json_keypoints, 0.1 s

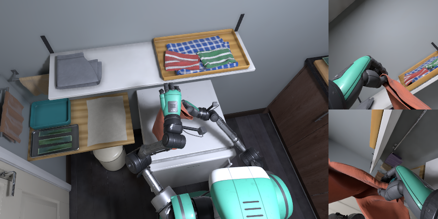R 529 136 333, -33 92 20, 94 33 0, 10, tips 15 32 124, 21 56 125, 4 58 125, -13 51 122, -27 53 109. L 484 171 606, 80 -11 -59, -58 8 -81, 0, tips 15 -42 124, 22 -55 126, 4 -52 125, -13 -57 121, -27 -49 109. Base. Camera 18 328 1360, 45 -12 -88, -19 -98 4
{"right": {"points": [568.2, 24.9, 308.4, 514.7, 130.6, 332.8, 542.9, 140.6, 332.9], "thumb": [14.9, 31.8, 124.5], "index": [20.6, 55.9, 125.1], "middle": [4.0, 57.7, 124.7], "ring": [-12.6, 51.4, 122.0], "little": [-27.3, 53.3, 109.5]}, "left": {"points": [387.5, 184.4, 675.9, 478.0, 171.8, 597.4, 489.6, 170.2, 613.6], "thumb": [15.3, -42.1, 123.6], "index": [21.8, -54.5, 125.9], "middle": [4.0, -52.2, 125.1], "ring": [-12.6, -57.1, 120.9], "little": [-27.4, -49.0, 109.4]}, "base": [0.0, 0.0, 0.000]}

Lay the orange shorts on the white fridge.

{"right": {"points": [568.1, 24.9, 308.5, 515.6, 130.9, 332.8, 541.8, 140.2, 333.0], "thumb": [14.9, 32.7, 124.5], "index": [20.6, 55.3, 125.1], "middle": [4.3, 56.0, 124.7], "ring": [-12.6, 51.2, 122.0], "little": [-27.3, 52.1, 109.5]}, "left": {"points": [387.3, 184.3, 676.2, 477.7, 171.8, 597.7, 489.4, 170.2, 613.9], "thumb": [16.3, -55.5, 118.6], "index": [20.6, -44.6, 122.0], "middle": [4.3, -48.7, 123.3], "ring": [-12.6, -57.2, 120.8], "little": [-27.5, -49.0, 109.4]}, "base": [0.0, 0.1, 0.000]}
